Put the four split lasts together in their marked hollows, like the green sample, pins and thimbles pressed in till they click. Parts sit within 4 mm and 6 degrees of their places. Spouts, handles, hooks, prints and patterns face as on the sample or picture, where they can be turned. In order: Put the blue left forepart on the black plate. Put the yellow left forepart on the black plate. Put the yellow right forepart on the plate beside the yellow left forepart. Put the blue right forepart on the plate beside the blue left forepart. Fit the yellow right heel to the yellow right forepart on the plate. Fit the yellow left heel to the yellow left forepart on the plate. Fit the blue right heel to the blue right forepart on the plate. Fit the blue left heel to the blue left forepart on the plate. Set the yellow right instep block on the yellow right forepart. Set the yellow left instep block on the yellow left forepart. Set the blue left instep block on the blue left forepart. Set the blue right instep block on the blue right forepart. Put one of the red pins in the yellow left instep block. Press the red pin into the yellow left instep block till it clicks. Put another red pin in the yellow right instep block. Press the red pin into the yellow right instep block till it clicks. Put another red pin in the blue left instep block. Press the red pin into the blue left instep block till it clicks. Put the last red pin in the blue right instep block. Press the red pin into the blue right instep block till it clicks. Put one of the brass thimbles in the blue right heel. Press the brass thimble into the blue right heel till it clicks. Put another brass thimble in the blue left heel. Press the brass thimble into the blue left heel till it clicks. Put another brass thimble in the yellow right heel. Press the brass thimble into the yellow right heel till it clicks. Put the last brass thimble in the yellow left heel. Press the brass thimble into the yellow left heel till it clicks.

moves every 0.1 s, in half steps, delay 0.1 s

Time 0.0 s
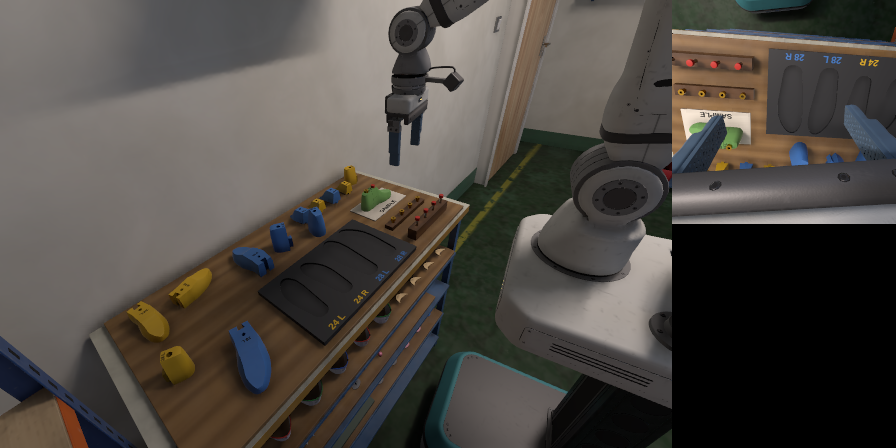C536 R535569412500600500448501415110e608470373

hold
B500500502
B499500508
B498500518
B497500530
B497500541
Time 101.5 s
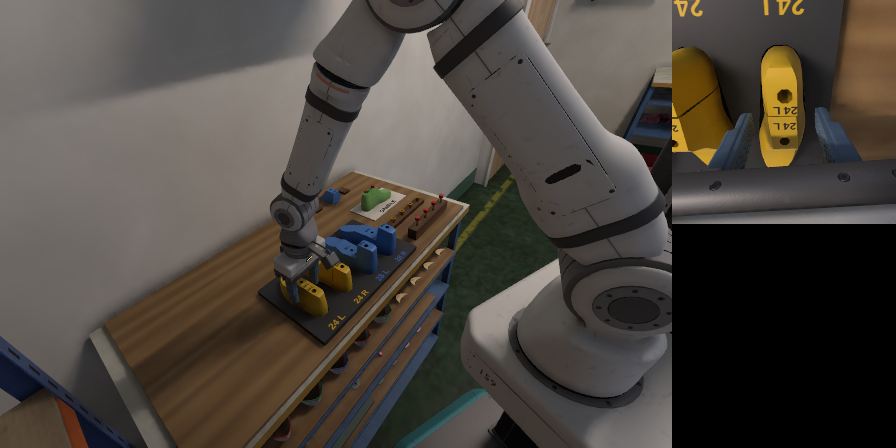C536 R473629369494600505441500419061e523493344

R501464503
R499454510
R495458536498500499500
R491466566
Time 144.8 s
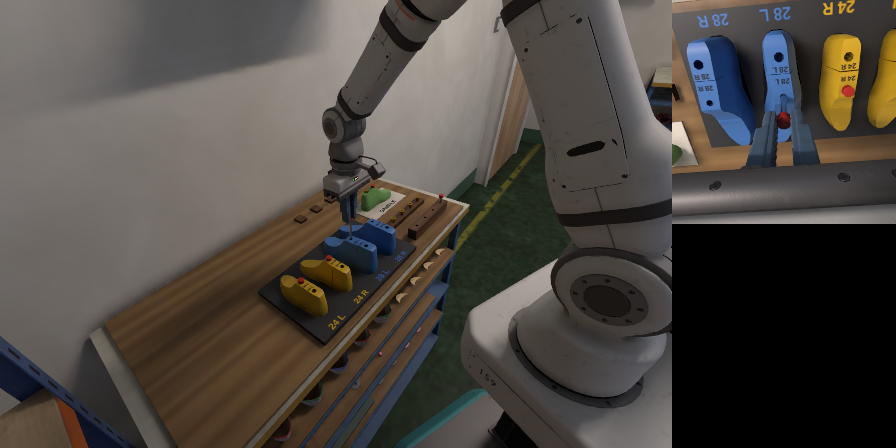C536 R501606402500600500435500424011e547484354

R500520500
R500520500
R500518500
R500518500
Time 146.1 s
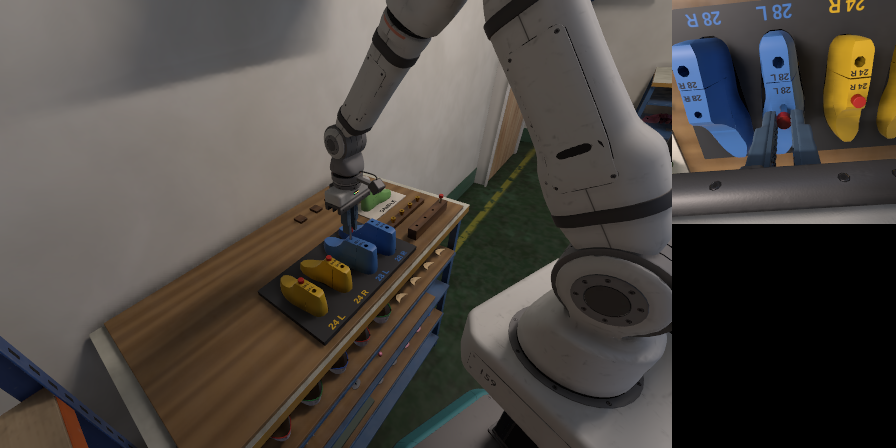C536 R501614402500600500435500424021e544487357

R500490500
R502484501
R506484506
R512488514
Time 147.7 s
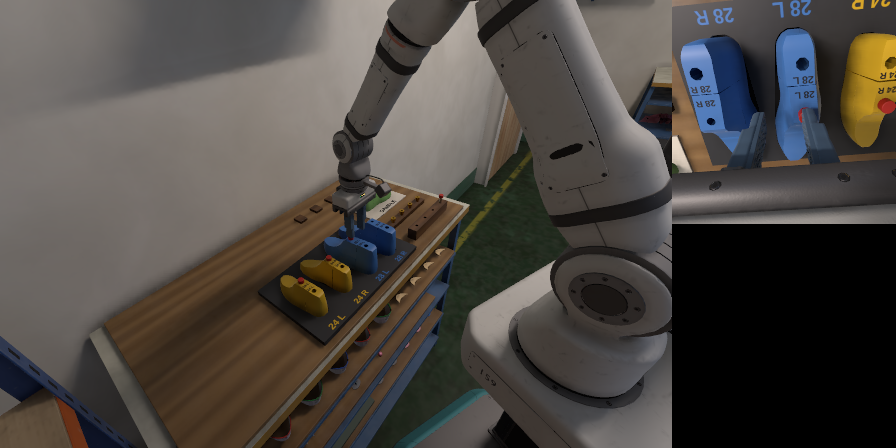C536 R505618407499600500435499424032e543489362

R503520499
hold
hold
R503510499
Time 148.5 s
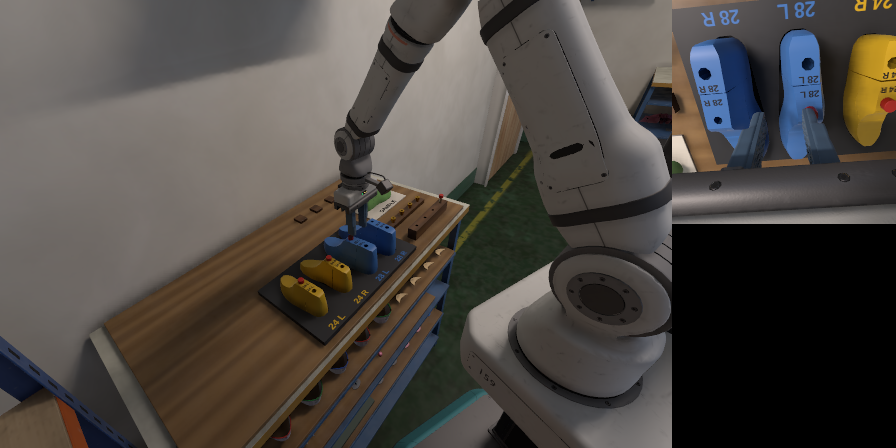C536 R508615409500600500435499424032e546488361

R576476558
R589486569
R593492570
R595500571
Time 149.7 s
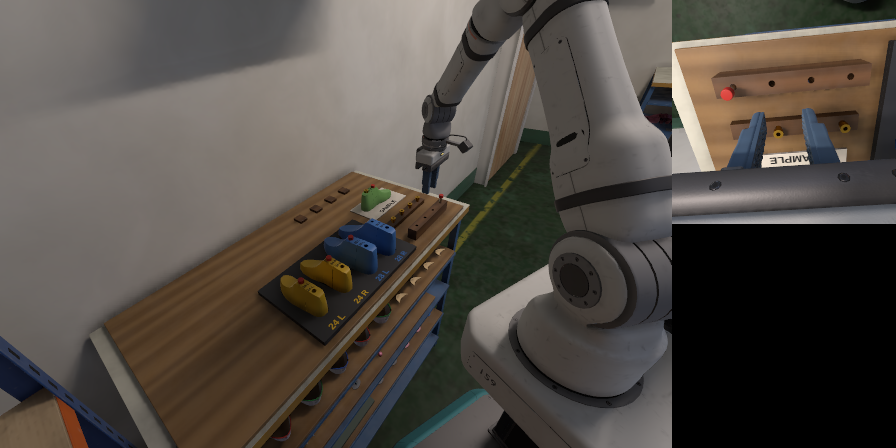C536 R566617453500600500435499424032e574497384

R555534543
R534540526
R515542511
R503532503
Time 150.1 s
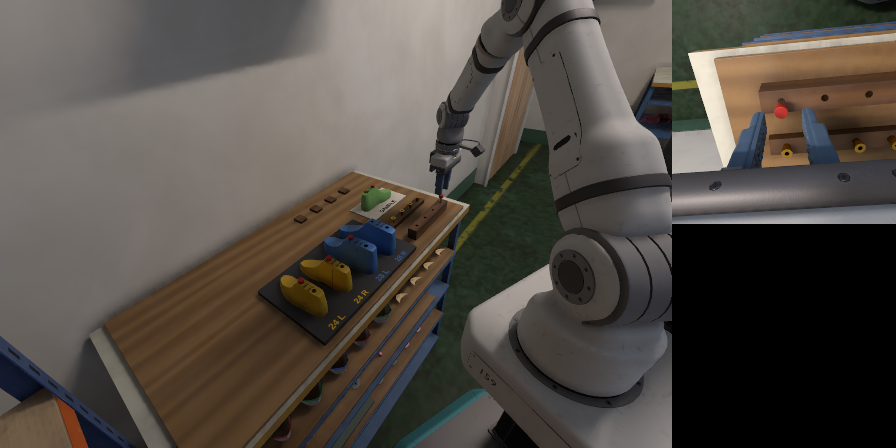C536 R574625459500600500435500424032e578504391

R500522500
hold
hold
hold
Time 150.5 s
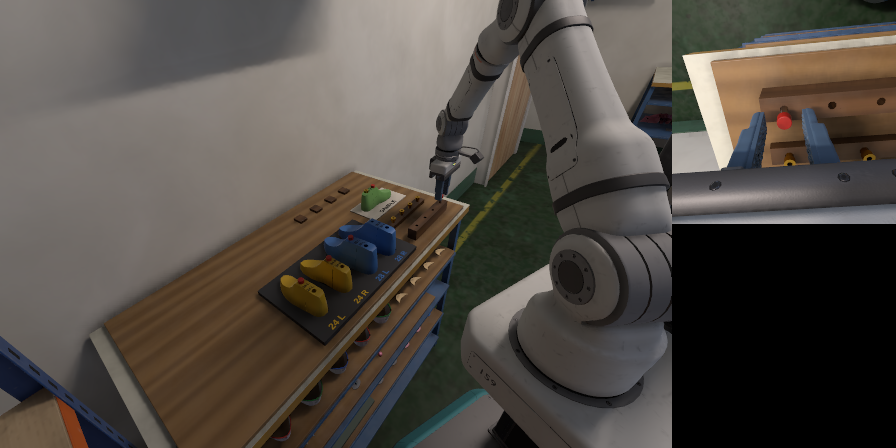C536 R574628459500600500435500424032e578505393

hold
R500500500500500500467
hold
hold
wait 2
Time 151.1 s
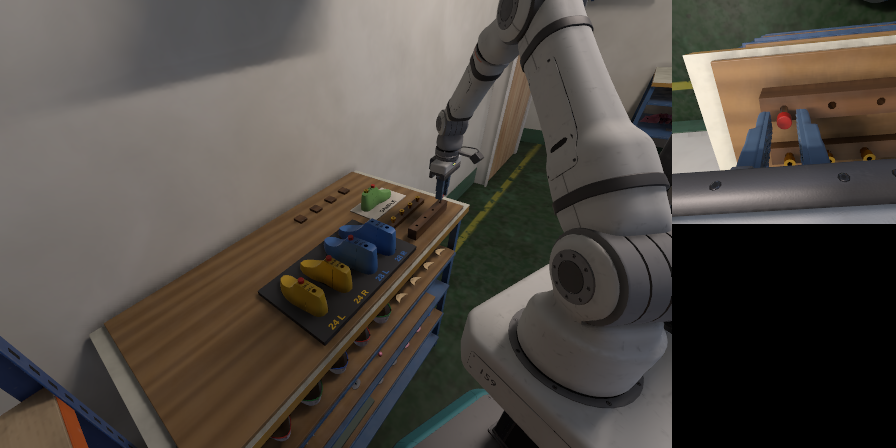C536 R574628459500600500435500424013e578505393

hold
R498498499
R498490499
R500476500
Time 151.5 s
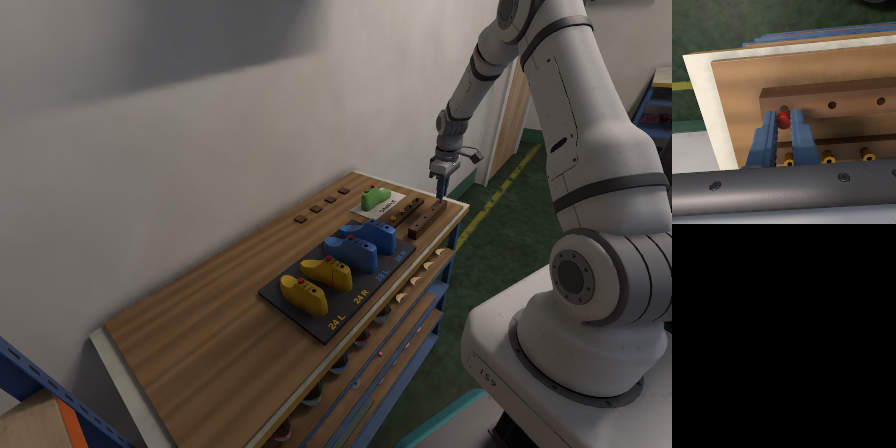C536 R574627459500600500435500424011e578505392

R500458500
R498446499
R488446492
R472450482
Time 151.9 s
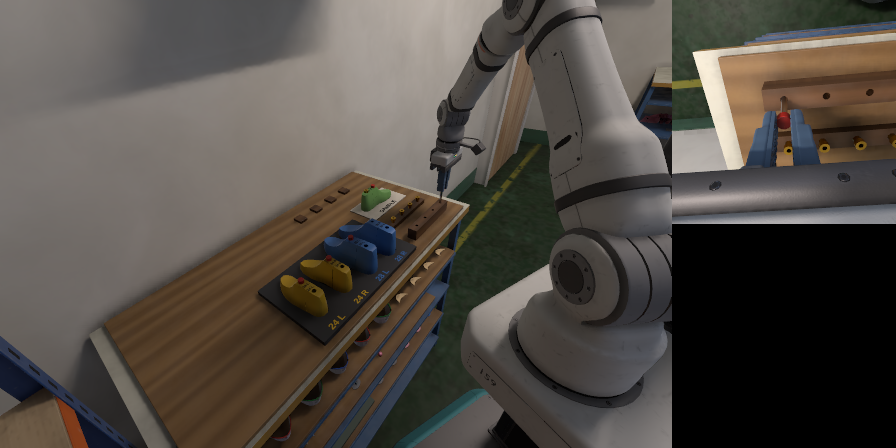C536 R574618459500600500435500424011e578500387

R448454466
R426454451
R410458441
R405462437
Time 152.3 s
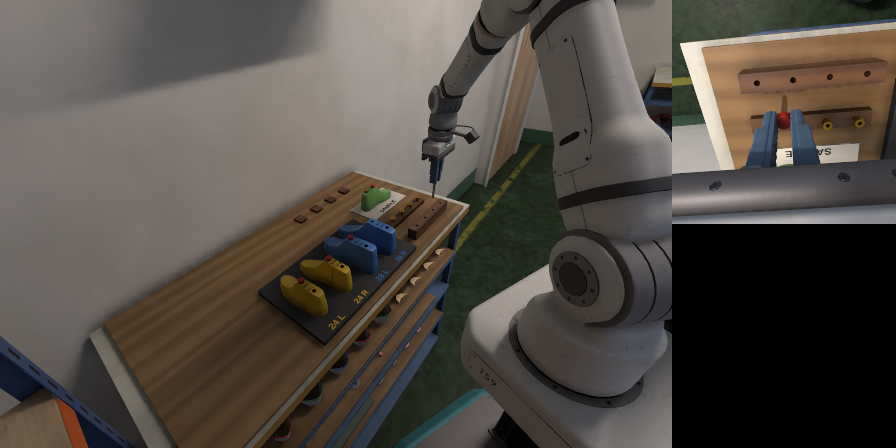C536 R561608451500600501435501424011e571491377

R401468434
R400470434
R400476434
R403480437
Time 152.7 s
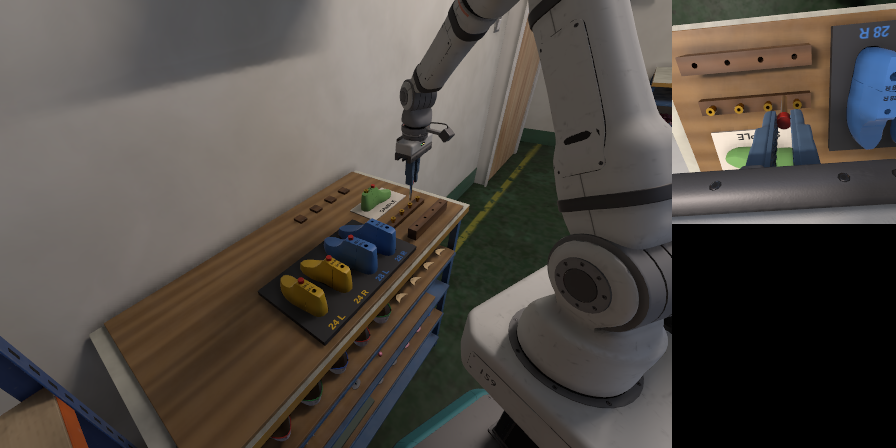C536 R540602436501600501435501424011e563485367

R410486441
R421492447
R436500458
R451508469
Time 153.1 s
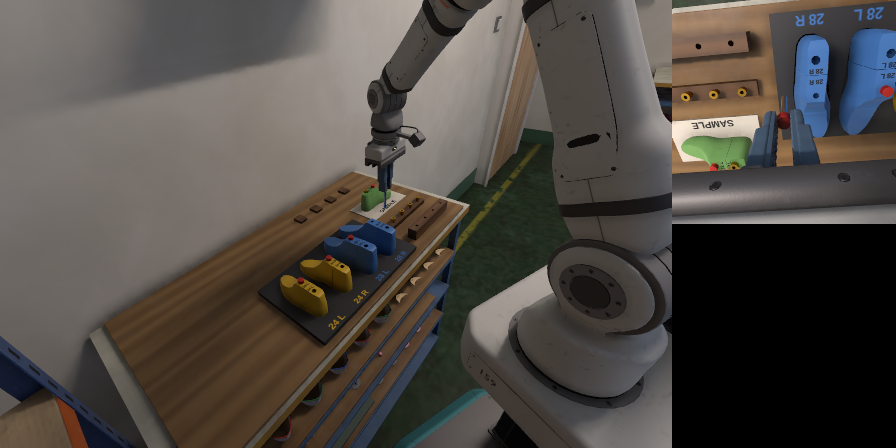C536 R522599424501600501435501424011e556484360

R471512480
R485512489
R495508496
hold
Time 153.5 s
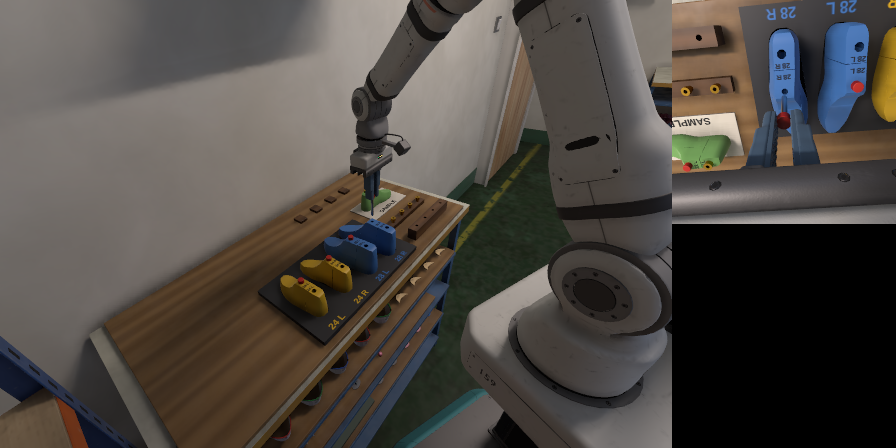C536 R516602420500600500435500424011e554484360

hold
hold
R502508501
R502516501
R502520501
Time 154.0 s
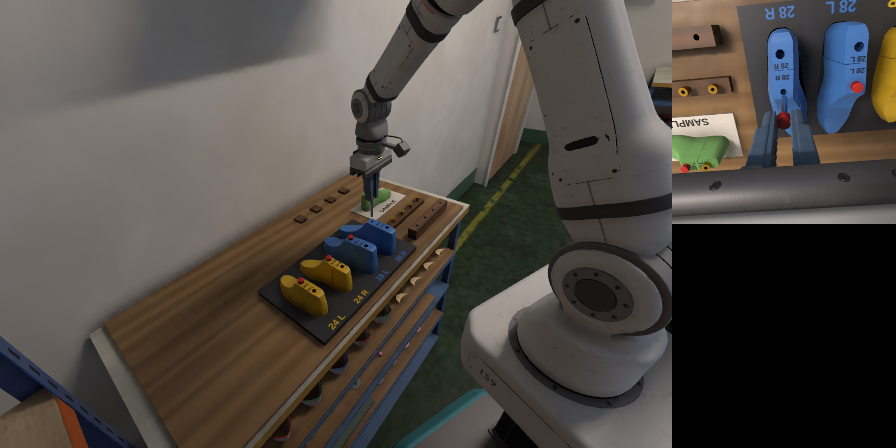C536 R516603420500600500435500424011e554485361

R500520500
R500520500
R500520500
R500520500
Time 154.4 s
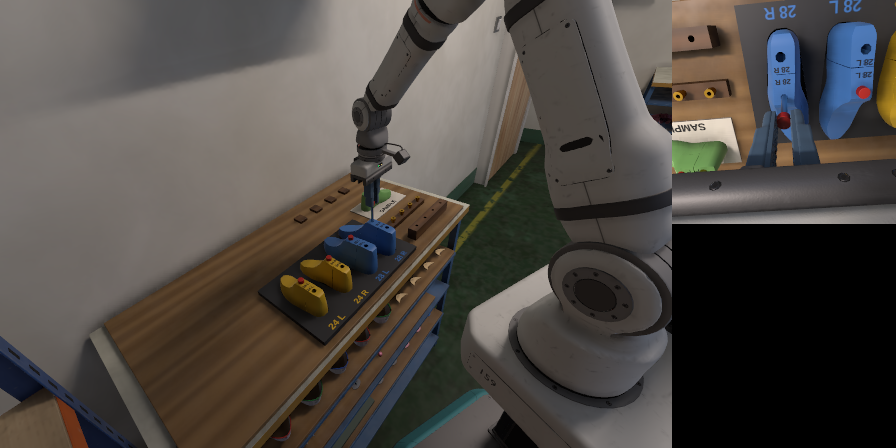C536 R516607420500600500435500424011e552486363

R500520500
R500520500
R501518498
R501516498
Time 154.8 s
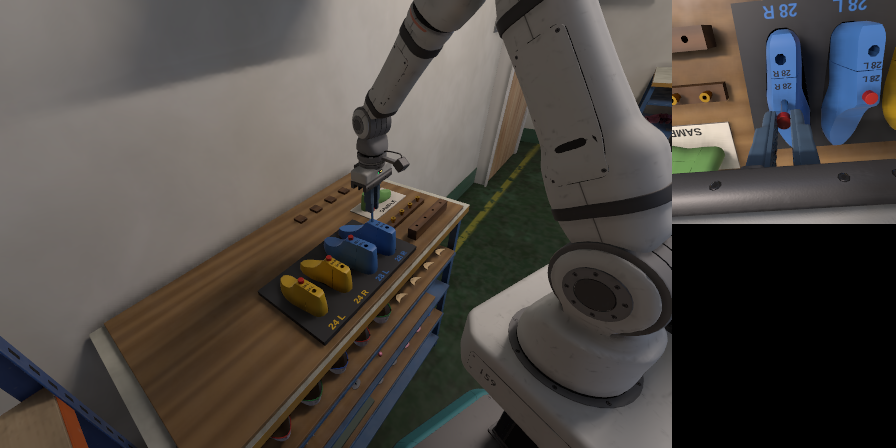C536 R516612420500600500435500424011e551488365

R501516498
R500512500
hold
hold
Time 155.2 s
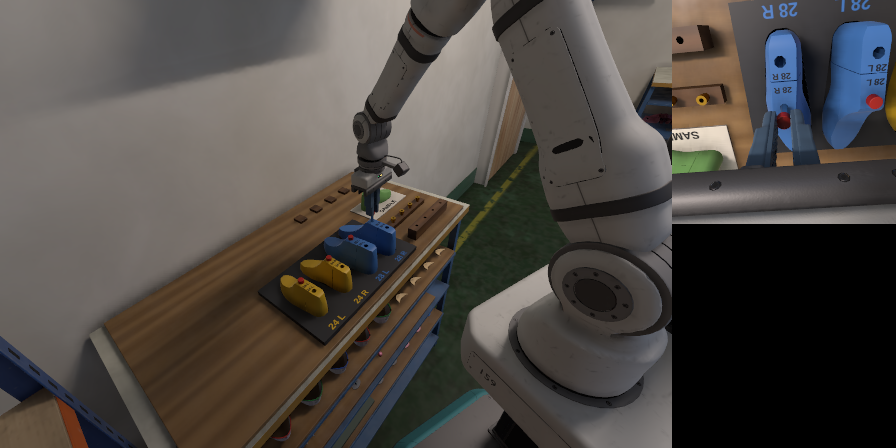C536 R516613420500600501435500424011e551489366

R500504500498500499521
hold
R500502500500500500500
hold
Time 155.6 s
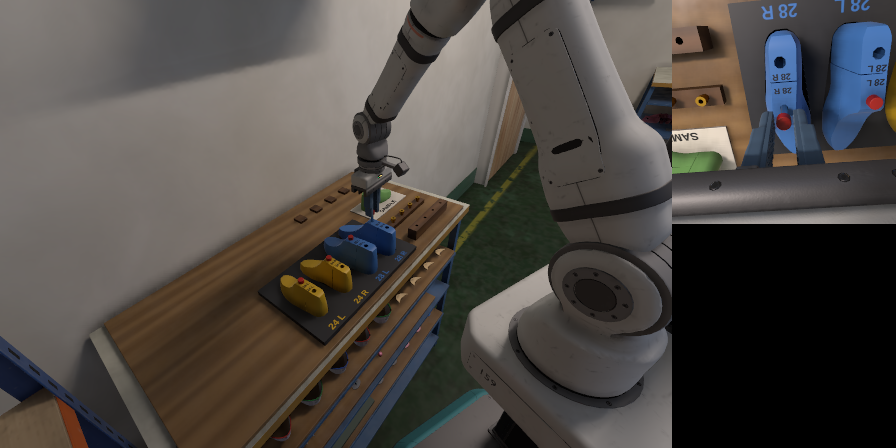C536 R516614420500600500435500424025e551489366

R501490498
R502484501
R506482506
R512486514
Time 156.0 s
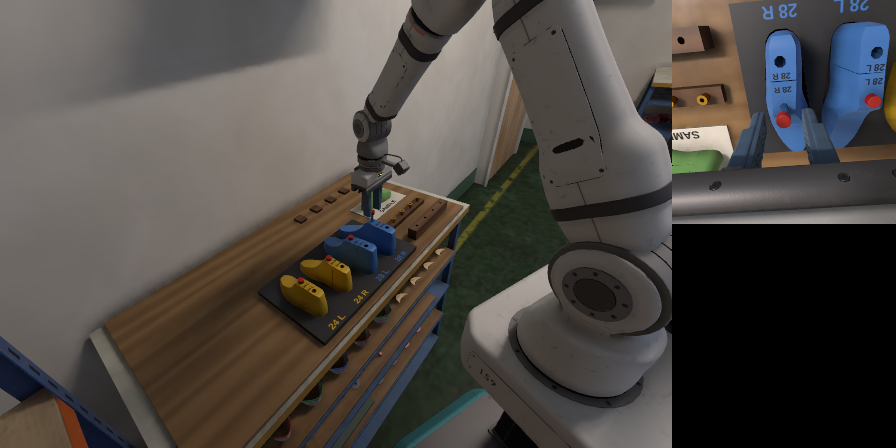C536 R517612420500600500435500424032e552488365

R515496518
R515504518
R511512512
R504518506
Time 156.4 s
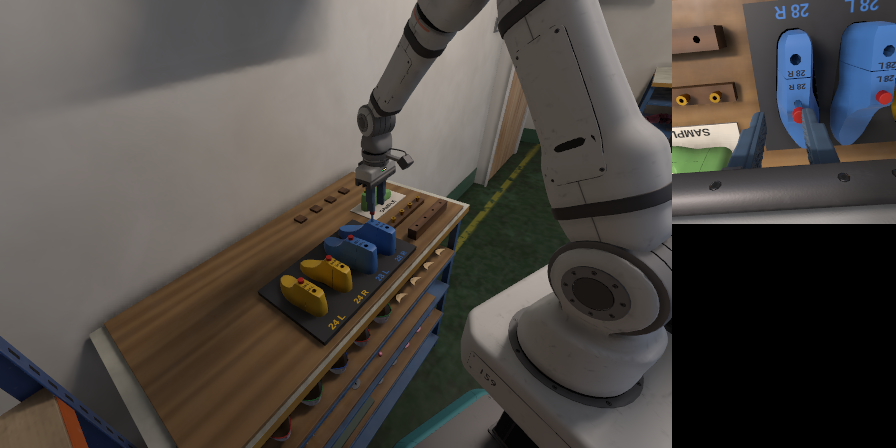C536 R520611424500600500435500424032e553489367

R500520500
R501526498
R500532500
R502528501
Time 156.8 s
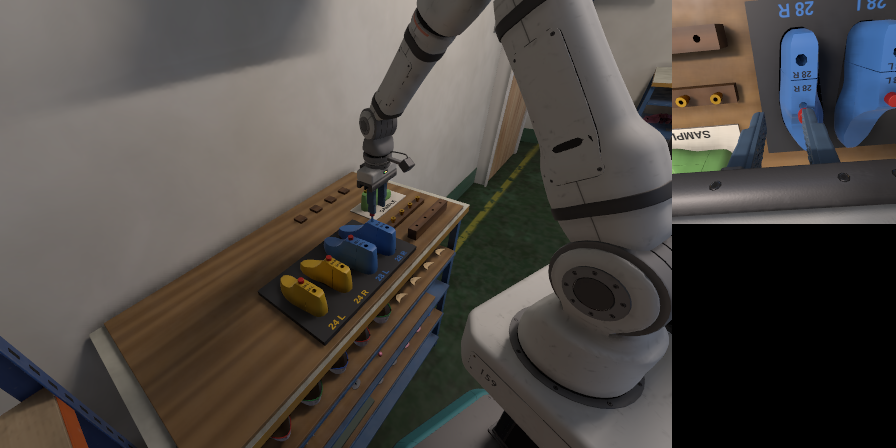C536 R520614424499600500435499424032e552490369

R503526499
R503526499
R500524500
R500522500
